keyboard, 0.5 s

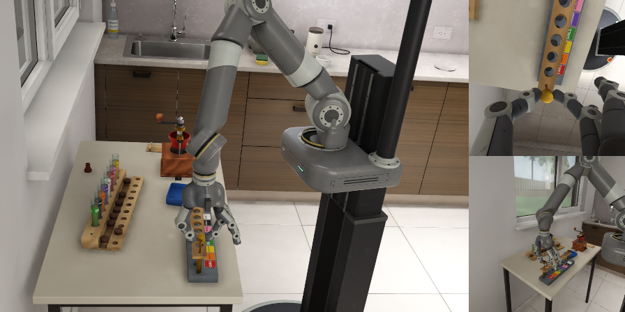R -11 910 1296, 1 100 3, 97 -2 25, 18, tips 0 -22 176, 30 95 176, 0 20 178, -30 94 176. Base. Camera 1059, 4 45 89, 100 -9 0

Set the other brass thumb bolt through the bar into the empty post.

> f13 x15
